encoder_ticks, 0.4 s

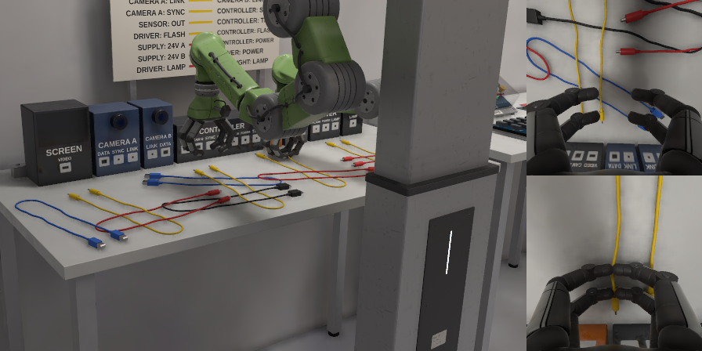R joints -9 -4 58 49 46 -128 -34, 525 -124 2, 0 0 -100, 0 100 0, 0, tips 18 -8 130, 18 5 130, -18 8 129, -18 -8 129. L joints 0 -35 83 67 114 155 25, 427 195 85, 0 0 -100, 0 100 0, 40, tips 18 28 130, 18 -27 130, -18 -27 130, -18 27 130. Torso joints 727. Base. Camera -963 1061 551, 76 -57 -30, -59 -80 2
1941,1999,2703,2608,2572,587,1656,0,18,-8,130,18,5,130,-18,8,129,-18,-8,129,2044,1655,2990,2810,3350,3806,2327,40,18,28,130,18,-27,130,-18,-27,130,-18,27,130,727,0,0,2048

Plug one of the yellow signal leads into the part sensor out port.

1942,1992,2770,2588,2619,516,1702,0,18,-3,127,18,-3,126,-18,3,127,-18,-3,127,2044,1655,2990,2810,3350,3806,2327,40,18,28,130,18,-28,130,-18,-28,130,-18,28,130,727,0,0,2048
